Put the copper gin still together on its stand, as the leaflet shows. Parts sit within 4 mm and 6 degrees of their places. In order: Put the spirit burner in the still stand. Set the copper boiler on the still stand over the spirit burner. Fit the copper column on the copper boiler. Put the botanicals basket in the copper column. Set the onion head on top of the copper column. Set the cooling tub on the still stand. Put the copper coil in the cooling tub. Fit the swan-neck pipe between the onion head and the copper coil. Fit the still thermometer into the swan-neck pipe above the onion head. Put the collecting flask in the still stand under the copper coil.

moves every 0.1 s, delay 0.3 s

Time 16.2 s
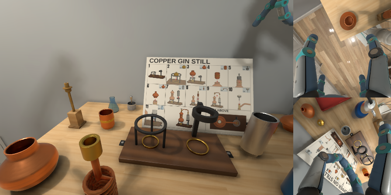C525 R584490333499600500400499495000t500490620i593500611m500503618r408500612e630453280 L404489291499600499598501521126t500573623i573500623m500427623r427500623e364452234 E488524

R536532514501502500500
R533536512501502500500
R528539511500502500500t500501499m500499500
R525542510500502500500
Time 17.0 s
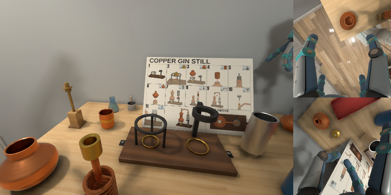C525 R614520346499600499400499502013t500487623i596500609m500513623r404500609e635461276 L404489291499600499598501521126t500573623i573500623m500427623r427500623e364452234 E488524

R507547502500502500500e496519508
R505544501e496515506
R503537500501501500500
R502529500
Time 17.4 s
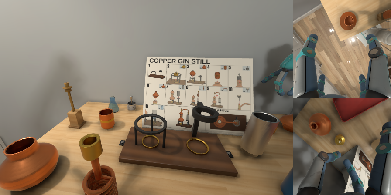C525 R619542348500600499400500505013t500487623i596500609m500513623r404500609e634469278 L404489291499600499598501521126t500573623i573500623m500427623r427500623e364452234 E488524

R501520500
R501512500
hold
R500500499
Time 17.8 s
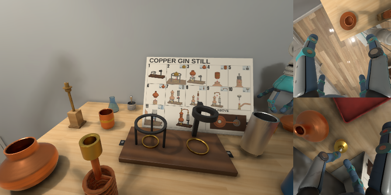C525 R621557348500600500400500506013t500487623i596500609m500513623r404500609e633476281 L404489291499600499598501521126t500573623i573500623m500427623r427500623e364452234 E488524

hold
hold
R501503501
R501508502
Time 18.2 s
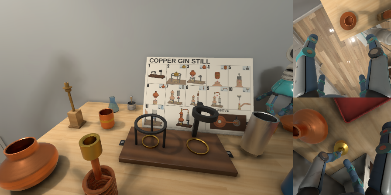C524 R621560349500600500400500506013t500487623i596500609m500513623r404500609e632478282 L404489291499600499598501521126t500573623i573500623m500427623r427500623e364452234 E488524

R501511502
R501511501
R501509500
R500508500
